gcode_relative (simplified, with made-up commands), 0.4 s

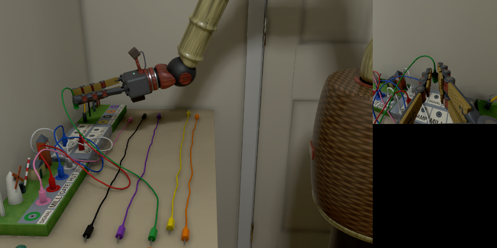R 800 46 149, 88 43 -17, 44 -90 0, 13. Base. Camera 342 902 433, 19 -91 -36, -98 -20 -1

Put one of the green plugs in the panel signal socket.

G91 G1 X18.3 Y8.9 Z-52.0 A0.7 B-1.9 C-1.6 S0.3
